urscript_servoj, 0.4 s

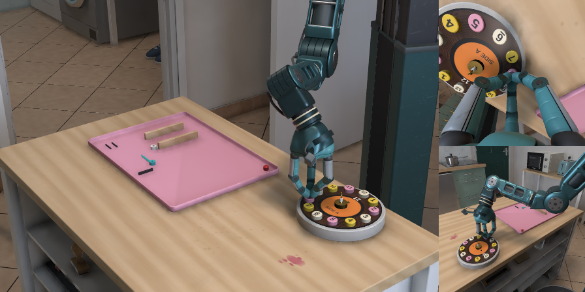R joints -58 22 82 38 -89 112, 259 416 54, 0 2 -100, 65 -76 -1, 0, tips 0 -8 152, 6 4 152, -6 3 152. Torso joints 720. Base. Camera 684 1746 860, -15 -88 -45, -98 18 -2
servoj([-1.0116, 0.3912, 1.4244, 0.6677, -1.5574, 1.9476])
rq_move(255)
set_thumb([0.000, -0.008, 0.152])
set_index([0.006, 0.004, 0.152])
set_middle([-0.006, 0.003, 0.152])
set_torso([0.720])
set_base([0.000, 0.000, 0.0000])

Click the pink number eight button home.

servoj([-1.0145, 0.4079, 1.4430, 0.6638, -1.5981, 1.9801])
rq_move(252)
set_thumb([0.000, 0.005, 0.145])
set_index([-0.010, -0.005, 0.142])
set_middle([0.011, -0.007, 0.142])
set_base([0.000, 0.000, 0.0001])
